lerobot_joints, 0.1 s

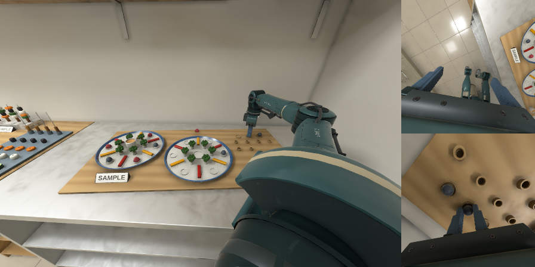R joints 85 90 -87 54 -89 88 -51, 301 -731 31, -1 0 -100, -26 97 0, 23. L joints 142 20 -130 54 -42 107 -157, 506 223 369, 0 0 -100, 0 -100 0, 110. Torso joints 335. Base. Head -49 32. Camera 88 -68 425, 56 -64 -52, -75 -66 0
{"right_j1.pos": 85.0, "right_j2.pos": 89.6, "right_j3.pos": -87.4, "right_j4.pos": 53.8, "right_j5.pos": -89.2, "right_j6.pos": 88.5, "right_j7.pos": -50.9, "right_grip.pos": 20, "left_j1.pos": 142.4, "left_j2.pos": 20.4, "left_j3.pos": -130.2, "left_j4.pos": 54.2, "left_j5.pos": -42.2, "left_j6.pos": 106.6, "left_j7.pos": -156.8, "left_grip.pos": 100, "t1.pos": 334.8, "forward.pos": 0.0, "left.pos": 0.0, "turn_left.pos": 0.0, "pan.pos": -49.0, "tilt.pos": 31.5}

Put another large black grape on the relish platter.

{"right_j1.pos": 85.0, "right_j2.pos": 89.5, "right_j3.pos": -87.4, "right_j4.pos": 53.8, "right_j5.pos": -89.3, "right_j6.pos": 88.5, "right_j7.pos": -50.9, "right_grip.pos": 18, "left_j1.pos": 142.4, "left_j2.pos": 20.4, "left_j3.pos": -130.2, "left_j4.pos": 54.2, "left_j5.pos": -42.2, "left_j6.pos": 106.6, "left_j7.pos": -156.8, "left_grip.pos": 100, "t1.pos": 334.8, "forward.pos": 0.0, "left.pos": -0.1, "turn_left.pos": 0.0, "pan.pos": -49.0, "tilt.pos": 31.5}
